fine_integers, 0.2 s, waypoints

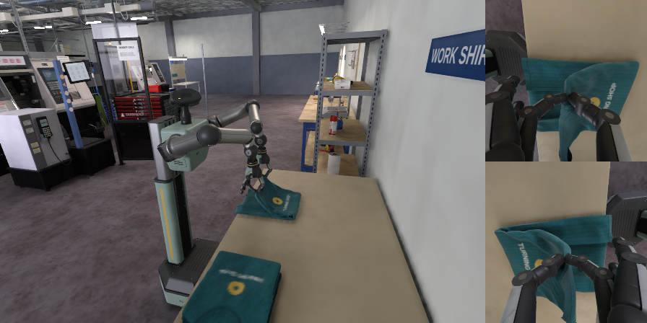R 510 -120 145, 9 0 -100, -100 3 -9, 0, tips 0 -12 143, 23 78 145, 0 4 142, -23 78 145. L 511 89 143, 8 0 -100, 100 -3 8, 0, tips 0 13 143, 23 -78 145, 0 -5 142, -23 -78 145. Base. Camera 825 -1365 822, -28 89 -36, 96 28 -3
50968,-11994,14460,-21421,22033,-1024,0,0,-1222,14332,2303,7800,14530,0,420,14189,-2303,7784,14495,51140,8950,14267,22077,21506,915,0,0,1254,14327,2303,-7785,14483,0,-487,14157,-2303,-7766,14506,0,0,0

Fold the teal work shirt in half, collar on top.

52144,-12013,14489,-21415,22028,-1040,0,0,1425,12800,2303,7812,14523,0,-2709,11997,-2303,7835,14472,52313,8990,14293,22065,21506,924,0,0,-1420,12789,2303,-7810,14467,0,2717,11941,-2303,-7773,14499,-1030,-3,0
